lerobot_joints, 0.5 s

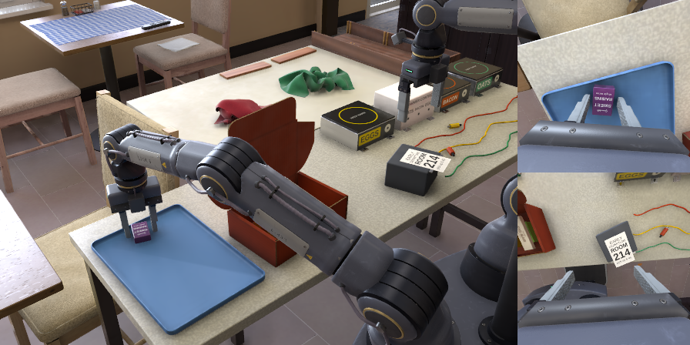R joints -10 2 2 97 -20 85 15, 377 -236 233, 0 0 -100, 0 -100 0, 110. L joints 11 62 -4 34 -16 80 -29, 657 367 23, 0 0 -100, -32 -95 0, 50. Torso joints 379. Base. Camera -290 736 776, 68 -51 -53, -62 -79 -3
{"right_j1.pos": -9.6, "right_j2.pos": 2.5, "right_j3.pos": 2.3, "right_j4.pos": 97.3, "right_j5.pos": -19.8, "right_j6.pos": 84.8, "right_j7.pos": 14.6, "right_grip.pos": 100, "left_j1.pos": 11.1, "left_j2.pos": 61.5, "left_j3.pos": -3.9, "left_j4.pos": 33.8, "left_j5.pos": -16.3, "left_j6.pos": 80.3, "left_j7.pos": -29.4, "left_grip.pos": 45, "t1.pos": 379.3, "forward.pos": 0.0, "left.pos": 0.0, "turn_left.pos": 0.0}

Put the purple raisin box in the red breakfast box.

{"right_j1.pos": -9.6, "right_j2.pos": 2.5, "right_j3.pos": 2.3, "right_j4.pos": 97.3, "right_j5.pos": -19.8, "right_j6.pos": 84.8, "right_j7.pos": 14.6, "right_grip.pos": 100, "left_j1.pos": 11.2, "left_j2.pos": 61.6, "left_j3.pos": -3.9, "left_j4.pos": 34.3, "left_j5.pos": -16.3, "left_j6.pos": 79.7, "left_j7.pos": -29.3, "left_grip.pos": 42, "t1.pos": 379.4, "forward.pos": -0.2, "left.pos": 0.1, "turn_left.pos": 0.0}
